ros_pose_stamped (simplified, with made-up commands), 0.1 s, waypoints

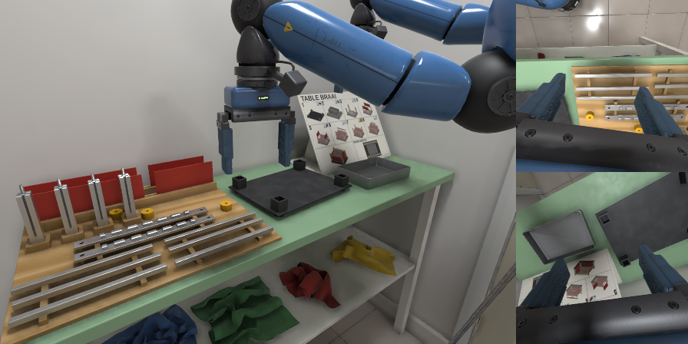R 557 109 306, 0 0 -100, 0 100 0, 94. L 320 496 210, 0 0 -100, 0 100 0, 94. Base. Camera -102 664 362, 87 -35 -35, -37 -93 0
right_pose: {position: {x: 0.5568, y: 0.1091, z: 0.3056}, orientation: {x: 0.000, y: 1.000, z: 0.001, w: 0.002}}
right_gripper: {position: 0.0940}
left_pose: {position: {x: 0.3198, y: 0.4962, z: 0.2105}, orientation: {x: 0.000, y: 1.000, z: 0.002, w: 0.002}}
left_gripper: {position: 0.0940}
base: {forward: 0.0000, left: 0.0000, turn_left: 0.000}

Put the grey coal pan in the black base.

right_pose: {position: {x: 0.5605, y: 0.1122, z: 0.3033}, orientation: {x: 0.000, y: 1.000, z: 0.000, w: 0.000}}
left_pose: {position: {x: 0.3233, y: 0.4991, z: 0.2078}, orientation: {x: 0.000, y: 1.000, z: 0.000, w: 0.000}}
base: {forward: 0.0208, left: 0.0172, turn_left: -0.001}
